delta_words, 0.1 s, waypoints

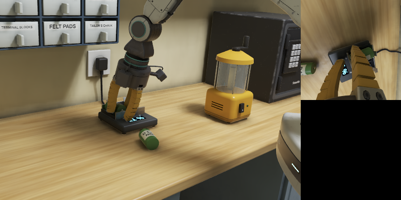R -59 332 887, -22 97 12, -61 -23 76, 36. Camera 371, 2 31 95, 100 -6 0

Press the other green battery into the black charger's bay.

R near 3 tipaway 0 open 21
